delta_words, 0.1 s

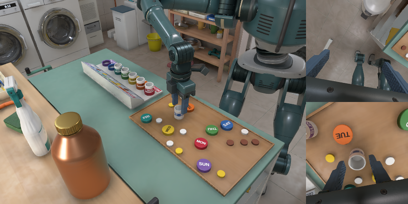R 70 539 656, 0 100 0, 47 1 -88, 49. L 516 361 411, 0 100 0, -89 0 45, 110. Base. Camera 596, -3 62 79, 100 5 0

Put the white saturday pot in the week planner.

R down 13 L right 0 B500500500
